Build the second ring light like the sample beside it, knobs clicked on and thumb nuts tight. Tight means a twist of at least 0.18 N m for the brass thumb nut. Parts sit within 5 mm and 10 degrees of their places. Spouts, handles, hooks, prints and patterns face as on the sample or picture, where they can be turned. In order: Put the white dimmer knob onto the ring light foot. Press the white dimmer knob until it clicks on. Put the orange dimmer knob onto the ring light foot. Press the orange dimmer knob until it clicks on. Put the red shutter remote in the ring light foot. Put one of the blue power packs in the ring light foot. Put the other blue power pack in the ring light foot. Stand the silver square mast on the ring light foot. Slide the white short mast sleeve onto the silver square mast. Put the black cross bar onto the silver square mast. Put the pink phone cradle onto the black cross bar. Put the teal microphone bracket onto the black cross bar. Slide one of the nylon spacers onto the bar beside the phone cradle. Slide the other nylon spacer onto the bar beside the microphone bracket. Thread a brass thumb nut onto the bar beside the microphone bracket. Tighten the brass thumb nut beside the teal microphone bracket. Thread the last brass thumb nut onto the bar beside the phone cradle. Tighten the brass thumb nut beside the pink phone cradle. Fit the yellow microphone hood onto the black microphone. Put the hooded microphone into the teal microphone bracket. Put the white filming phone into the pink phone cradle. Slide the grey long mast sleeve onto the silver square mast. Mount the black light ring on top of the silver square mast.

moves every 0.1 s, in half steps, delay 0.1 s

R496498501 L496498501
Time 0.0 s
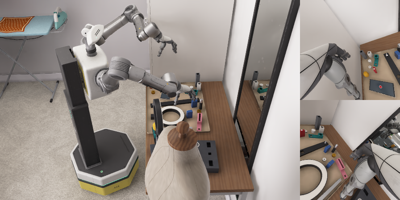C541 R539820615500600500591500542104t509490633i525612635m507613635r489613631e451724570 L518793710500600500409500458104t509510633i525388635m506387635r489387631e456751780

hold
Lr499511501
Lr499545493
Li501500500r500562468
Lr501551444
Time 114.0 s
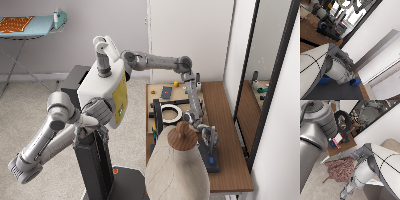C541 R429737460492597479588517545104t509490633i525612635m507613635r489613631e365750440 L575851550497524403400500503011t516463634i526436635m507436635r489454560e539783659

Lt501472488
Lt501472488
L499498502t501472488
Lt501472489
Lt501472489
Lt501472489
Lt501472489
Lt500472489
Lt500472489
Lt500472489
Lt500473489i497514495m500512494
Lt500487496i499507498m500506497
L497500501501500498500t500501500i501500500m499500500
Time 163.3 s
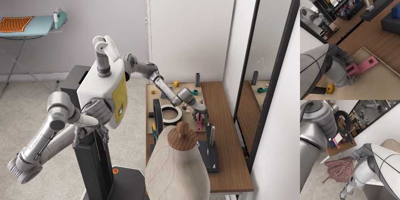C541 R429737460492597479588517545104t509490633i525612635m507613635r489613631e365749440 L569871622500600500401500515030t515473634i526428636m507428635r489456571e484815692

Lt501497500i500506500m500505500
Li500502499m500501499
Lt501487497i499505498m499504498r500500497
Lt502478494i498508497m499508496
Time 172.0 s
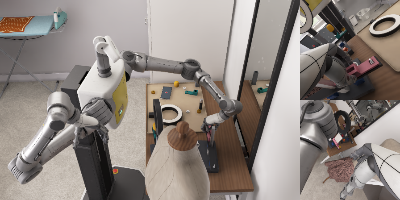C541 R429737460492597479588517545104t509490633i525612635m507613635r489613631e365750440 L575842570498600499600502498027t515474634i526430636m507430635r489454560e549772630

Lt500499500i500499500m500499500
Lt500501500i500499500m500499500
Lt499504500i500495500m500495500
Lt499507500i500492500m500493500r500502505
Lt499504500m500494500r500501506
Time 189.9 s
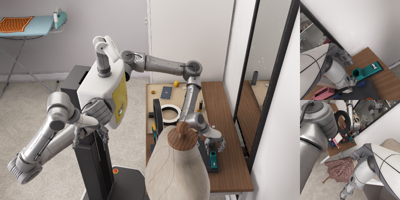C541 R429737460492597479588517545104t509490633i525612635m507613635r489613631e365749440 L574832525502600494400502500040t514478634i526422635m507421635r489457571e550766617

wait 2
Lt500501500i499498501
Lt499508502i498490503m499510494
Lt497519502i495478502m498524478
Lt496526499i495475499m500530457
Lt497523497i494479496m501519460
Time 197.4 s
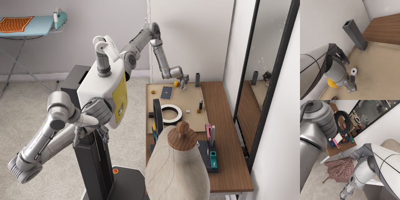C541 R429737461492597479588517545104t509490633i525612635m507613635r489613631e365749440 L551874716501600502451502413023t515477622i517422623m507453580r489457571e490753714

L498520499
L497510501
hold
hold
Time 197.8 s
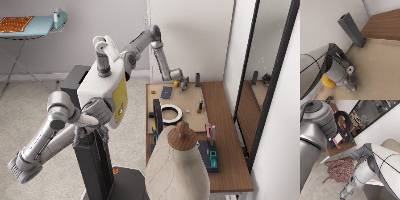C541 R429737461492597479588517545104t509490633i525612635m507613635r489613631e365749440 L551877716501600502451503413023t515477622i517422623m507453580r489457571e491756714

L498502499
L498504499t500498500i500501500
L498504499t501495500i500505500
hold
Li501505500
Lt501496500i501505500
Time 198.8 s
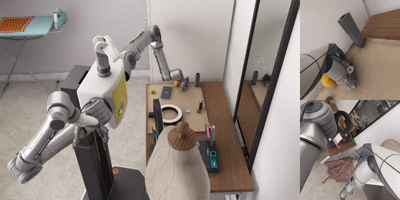C541 R429737461492597479588517545104t509490633i525612635m507613635r489613631e365749440 L551877716502600503451503413012t516469622i518429624m507453580r489457571e491756714

L497504497t501496500
Lt501496500i501505500
Lt500501500i500501500
Lt500499500i501504499m500500499r500500499
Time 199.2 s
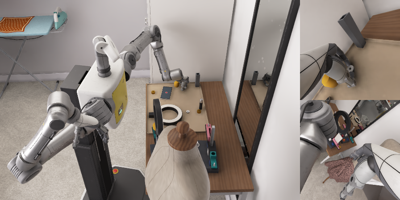C541 R429737461492597479588517545104t509490633i525612635m507613635r489613631e365749440 L551877717502600503452503413009t517466622i518429624m507453580r489457571e491756714

Lt500495499i501507498m500500497r500500497
L497502497t500494498i501508497m500500496r500500497
L497494497t500494499r500500497
L499486497t500494498i501507498m500500497r500500497
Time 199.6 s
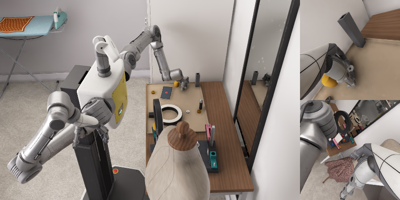C541 R429737461492597479588517545104t509490633i525612635m507613635r489613631e365749440 L551877716501600502451503413007t517465622i518431623m507453576r489457568e491756714

L498476499t500495499i501505499m500500497r500500497
L499472497t500497499i500503499m500500497r500500497
L500466489t500498499i500502499m500500497r500499498
L499462474
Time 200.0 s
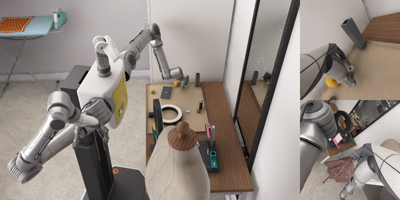C541 R429737461492597479588517545104t509490633i525612635m507613635r489613631e365749440 L551872715501600502451503413008t517466622i518430623m507453573r489456564e490752714

L499458449r500499500
L499458425i500503499m500500501
L499462406t500496499i501504499r500499500e517490493
L502466399i501505499m500499500r500499499
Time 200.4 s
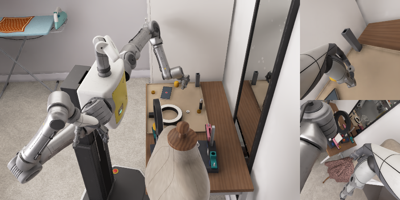C541 R429737461492597479588517545104t509490633i525612635m507613635r489613631e365749440 L551864701502600502451503413008t517466622i518430623m507453572r489455564e491749714

L503470395t500495499m500499498r500499498
L503474395t500494499i500506498m500500497r500499498
L505474396i501506498m500500497r500499498
L507474396t500494498m500499498
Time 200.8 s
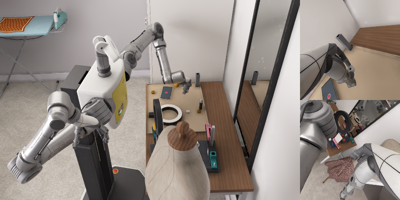C541 R429737461492597479588517545104t509490633i525612635m507613635r489613631e365749440 L552858679502600503451503413008t517466622i518431624m507452569r489454562e498753711

L510472395499502502500t500493498i501507498r500500499e553524470
L511472396t501493498m500500499
L515472397498506499500
L516474400498510499500
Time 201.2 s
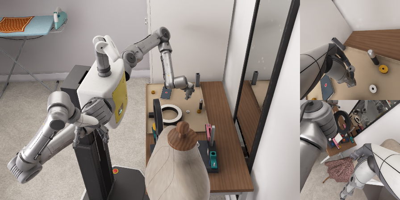C541 R429737461492597479588517545104t509490633i525612635m507613635r489613631e365749440 L555852657501600502449502414008t517465622i518431624m507452568r489454561e509759703

L518474400498514499500t500494499i501506498e557524452
L521472399498518499500t500496499i500504498m500500501
L523472400497520501500t500497499i500503499m500500503r500501502
L525472401496522501500m500501503r500501503
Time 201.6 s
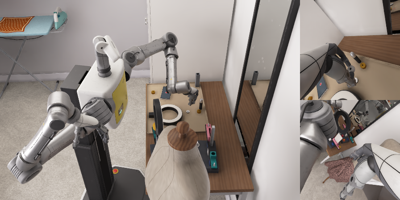C541 R429737461492597479588517545104t509490633i525612635m507613635r489613631e365749440 L560846636502600501439501421008t517466622i518431624m507452569r489454561e520764693

L526472401496522499500m500501503e551508446
L528472402496522499500r500500502
L532472403496524499500
L533474406496522501500
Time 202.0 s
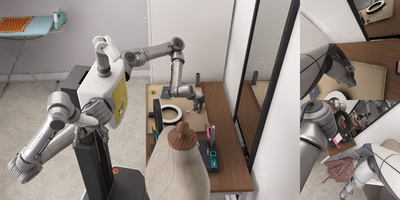C541 R429737460492597479588517545104t509490633i525612635m507613635r489613631e365749440 L566841615502600498427500432008t517466622i518431624m507453572r489455564e531766681

L534476404496522499500e544500435
L535480406496520499500m500500501
L532490416496516499500t500496499i501504498
L527500431496512499500t500495499i501505498m500499500r500500499
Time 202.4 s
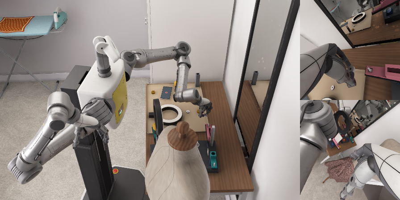C541 R429737460492597479588517545104t509490633i525612635m507613635r489613631e365749440 L573837595501600496418499443008t517466622i518431624m507453573r489455565e539767668

L517510457498508499500m500499498
L507516479498504499500t501494498i501506498m500500497r500499498
L502512494t500496499i500504499m500500498
Lt500497499i500503499m500500501r500501500
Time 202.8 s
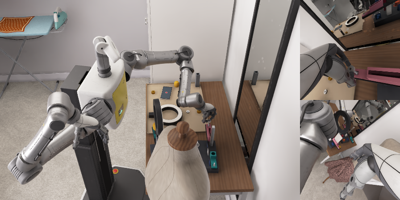C541 R429737460492597479588517545104t509490633i525612635m507613635r489613631e365750440 L576840588501600495416498446008t517466622i518431624m507452570r489454563e541769662

Lr500501501
Lm500500502r500501502
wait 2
L498500506
hold
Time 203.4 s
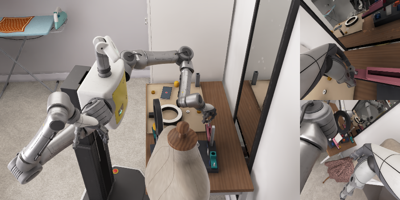C541 R429737460492597479588517545104t509490633i525612635m507613635r489613631e365750440 L576840588501600495416498446008t517466622i518431624m507452572r489455565e541770663

hold
hold
hold
L497502501
L497504501
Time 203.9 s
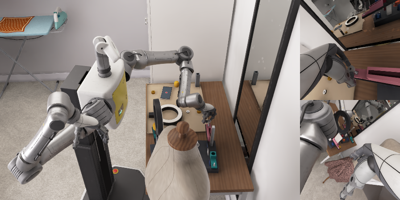C541 R429737460492597479588517545104t509490633i525612635m507613635r489613631e365750440 L576840588501600495416498446008t517466622i518431624m507452572r489455565e541770663

L497506501
L499508502500502500500
L499510502499502502500e501498496
L499510502
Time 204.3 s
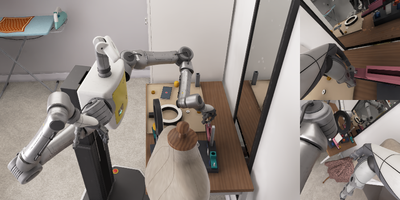C541 R429737460492597479588517545104t509490633i525612635m507613635r489613631e365749440 L576843588501600495416498446008t517466622i518431624m507452572r489455565e541770662

L499506504
L500506506
L502506507
L501508504
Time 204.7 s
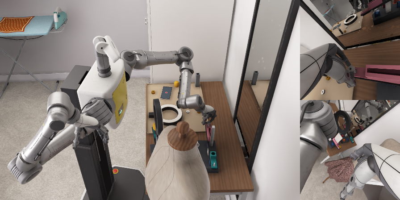C541 R429737460492597479588517545104t509490633i525612635m507613635r489613631e365749440 L576844589500600495416497446008t517466622i518431624m507452572r489455565e541771663

L498508499
L496508499
L498510499
L497510501
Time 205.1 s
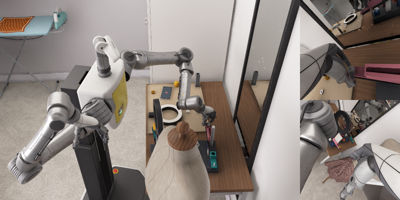C541 R429737460492597479588517545104t509490633i525612635m507613635r489613631e365749440 L576846588500600495416498446008t517466622i518431624m507452572r489455565e541772662

L497508501
L497506501
L499506502
L499504502
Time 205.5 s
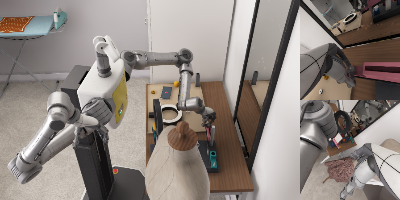C541 R429737460492597479588517545104t509490633i525612635m507613635r489613631e365749440 L576848588500600495416498446008t517466622i518431624m507452572r489455565e540773662

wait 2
Li500502499
Lt500499500i500501500
L497496501t500501500i500499500
hold
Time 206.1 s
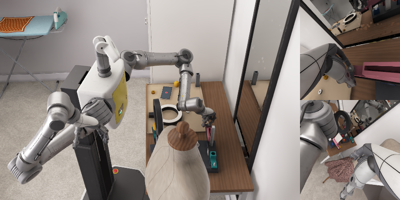C541 R429737460492597479588517545104t509490633i525612635m507613635r489613631e365749440 L576848588500600495416497446009t517467622i518430624m507452572r489455565e540774662

Lt500501500i500499500
Lt500501500i500499500
Lt500503500i500497500
Lt499507500i499495500m500500502r500501502
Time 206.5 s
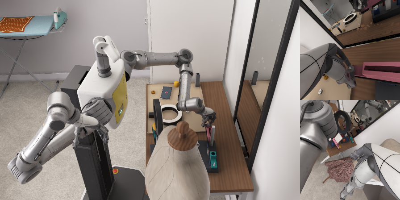C541 R429737460492597479588517545104t509490633i525612635m507613635r489613631e365749440 L576848588500600495416498446012t517468622i518428624m507452572r489455565e541773662

Lm500501505r500501504
Lm500501506r500501505
L499496504
L498488506500502500500m500500503r500500502
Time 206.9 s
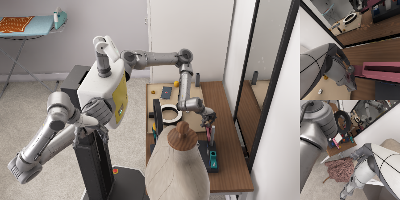C541 R429737460492597479588517545104t509490633i525612635m507613635r489613631e365749440 L576848588500600495416498446020t516474622i517424624m507453578r489457570e540773662

L495480513500506500500r500500501
L487478536501514498500r500500501
L479484560501522498500e472470568
L470500579501530498500e457468586
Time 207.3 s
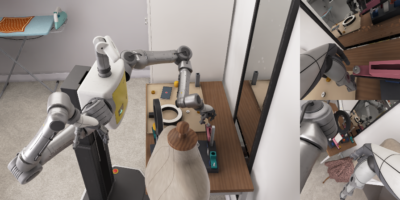C541 R429737460492597479588517545104t509490633i525612635m507613635r489613631e365750440 L574844595501600496411499455020t516475622i517424624m507453580r489457571e537769670

L469514587501536498500t500501500i500499500e446468593
L469520587501538498500t500502500i500498500e436476590
L471520581503538499500e433474587
L471518577503538499500e432472578
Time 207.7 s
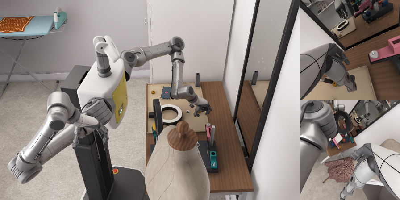C541 R429737461492597479588517545104t509490633i525612635m507613635r489613631e365749440 L568848612501600497402500480022t515476622i517422624m507453580r489457571e525763689

L471520575501538498500e434468568
L471518575501538498500e431466563
L473518575500538500500
L473518577500538500500
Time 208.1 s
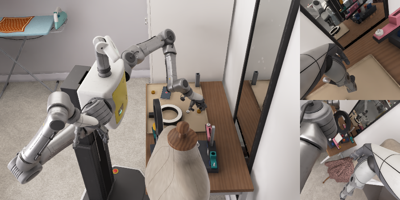C541 R429737461492597479588517545104t509490633i525612635m507613635r489613631e365749440 L562852628501600498400501508023t515476622i517422624m507453580r489457571e510756703

L472520579501538498500
L471522581501536498500
L471524583501536498500
L473532575501532498500
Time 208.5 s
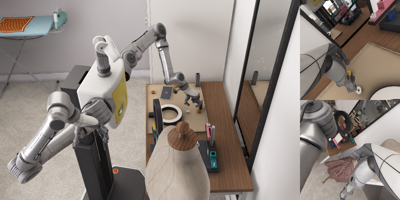C541 R429737461492597479588517545104t509490633i525612635m507613635r489613631e365749440 L556857644502600499406503535023t515476622i517422624m507453580r489457571e497750711

L478540562500526500500
L487538538500518500500
L493528519500510500500
L499514504
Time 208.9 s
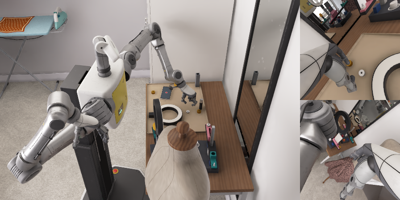C541 R429737461492597479588517545104t509490633i525612635m507613635r489613631e365749440 L553864654503600499413503548023t515476622i517422624m507453580r489457571e491753714

hold
hold
L498498499
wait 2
L498498499
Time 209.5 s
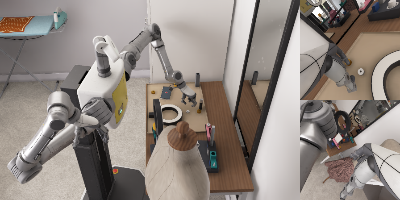C541 R429737461492597479588517545104t509490633i525612635m507613635r489613631e365749440 L553865653503600499413503548023t515476622i517422624m507453580r489457571e491754714

L499498497
hold
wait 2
L495506496
L494516494500502500500
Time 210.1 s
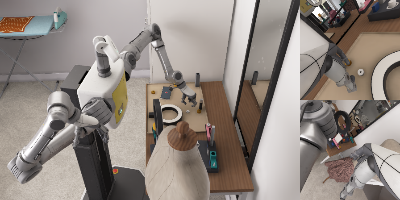C541 R429737461492597479588517545104t509490633i525612635m507613635r489613631e365749440 L553865653503600499413503548023t515476622i517422624m507453580r489457571e491755714

L491528488e513522494
L493536485
L496538488
L496536494499500502500
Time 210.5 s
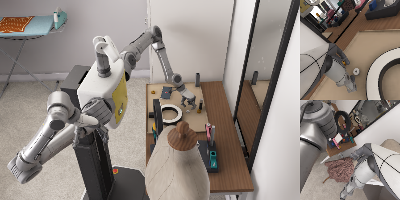C541 R429737461492597479588517545104t509490633i525612635m507613635r489613631e365749440 L552872651502600499413503549023t515476622i517422624m507453580r489457571e494761712

L499528497
L498520499
L497510501
L498502499
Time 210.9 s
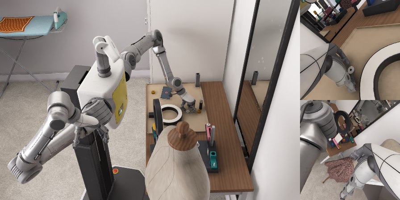C541 R429737461492597479588517545104t509490633i525612635m507613635r489613631e365749440 L552877650502600499413502549023t515476622i517422624m507453580r489457571e494765712

L498500499
Li500500499
hold
L498504499
L498506499
L498506499t500497501i500503501
Lt500496501i500504501
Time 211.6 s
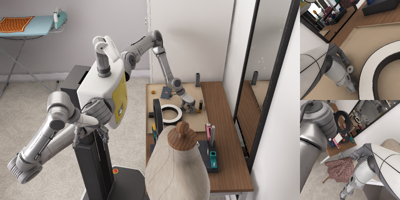C541 R429737461492597479588517545104t509490633i525612635m507613635r489613631e365749440 L552878650502600499413502549023t515476621i517422623m507453580r489457571e494765711

hold
Lt501495500i501505500
Lt501495500i501506500
Lt501495500
Lt501495500i501505500
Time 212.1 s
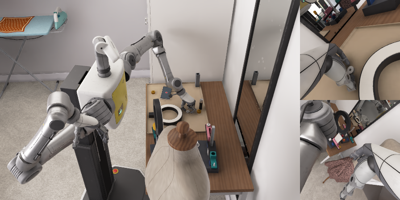C541 R429737461492597479588517545104t509490633i525612635m507613635r489613631e365749440 L552877650502600498413503549017t516473622i517425624m507453580r489457571e494766711

Li501505500
Lt501496500i501505500
Lt501496500i501505500
Lt501496500i501505500
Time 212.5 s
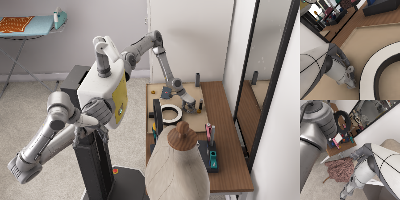C541 R429737461492597479588517545104t509490633i525612635m507613635r489613631e365749440 L553877650502600498413503549012t517468622i517426624m507453580r489457571e494766712

Lt501496500i501505500
Lt501496500i501506500
Lt501496500i500501499
Lt500499500i500502499
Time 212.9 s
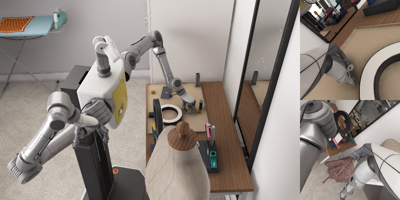C541 R429737460492597479588517545104t509490633i525612635m507613635r489613631e365749440 L553877650503600498413503549007t517463622i517426624m507453580r489457571e494766712

Lt500498499i501505498m500500499r500500499
Lt500496498i501510498m500500496r500500497
Lt500496498
L495500502t500496499i501508499m500500497r500500497
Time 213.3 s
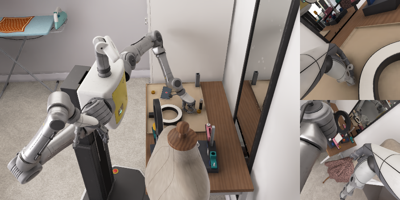C541 R429737461492597479588517545104t509490633i525612635m507613635r489613631e365749440 L552878650502600498413503549006t518462621i518427623m507453577r489457569e494766712

L495492502t500496499m500500497r500500497
L495484502t500495499m500500497r500500497
L497476501t500495498i501505498m500500497r500500497
L501468496t500497499i501503499m500500497r500499497
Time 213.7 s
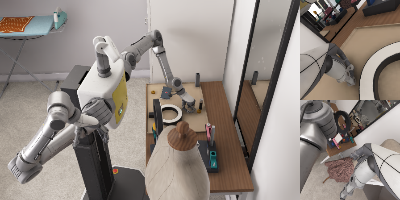C541 R429737461492597479588517545104t509490633i525612635m507613635r489613631e365749440 L552876650502600499413502549006t518463622i518428624m507453574r489456565e493763712

L505458491500498500500t500498499i501502499m500499498
L513442481498494499500i500502499r500499500
L521426469498490499500m500500501
L530414458498488499500r500500501
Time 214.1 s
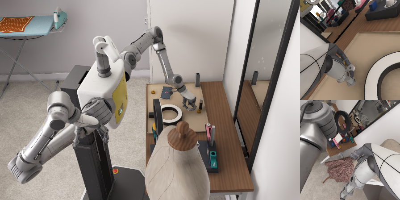C541 R429737461492597479588517545104t509490633i525612635m507613635r489613631e365749440 L554866647502600498412503547007t517463622i518428623m507452571r489455563e496755712

L534408451499486502500i500503499r500500501e532442482
L538408448499486502500e533450480
L539408444498484499500e533456478
L535414442498482499500
